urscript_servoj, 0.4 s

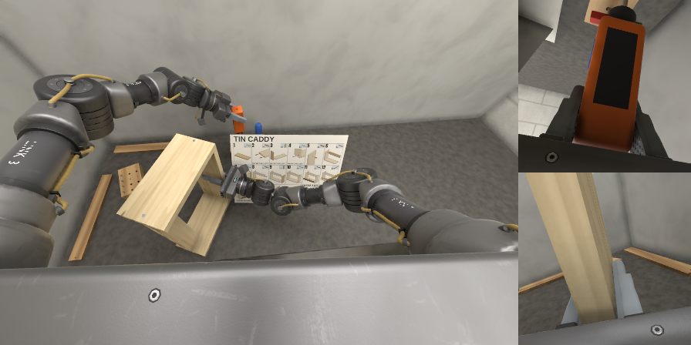R joints 47 8 -111 75 37 7 -124, 477 172 183, 34 94 6, 94 -34 -1, 18. L joints 83 17 -109 55 -23 32 69, 709 50 245, 17 -75 -64, 98 22 0, 42. Torso joints 866. Base. Camera 119 -2 767, 53 -2 -85, -3 -100 0
servoj([0.8239, 0.1347, -1.9331, 1.3161, 0.6468, 0.1224, -2.1561]) # right
rq_move(214) # right
servoj([1.4441, 0.3003, -1.9052, 0.9550, -0.3934, 0.5630, 1.2054]) # left
rq_move(158) # left
set_torso([0.866])
set_base([0.000, 0.000, 0.0000])

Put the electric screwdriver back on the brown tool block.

servoj([0.8199, 0.1347, -1.9256, 1.3156, 0.6400, 0.1216, -2.1316]) # right
rq_move(255) # right
servoj([1.4218, 0.2893, -1.9077, 0.9260, -0.3852, 0.5702, 1.1917]) # left
rq_move(181) # left
set_base([0.000, 0.000, -0.0001])
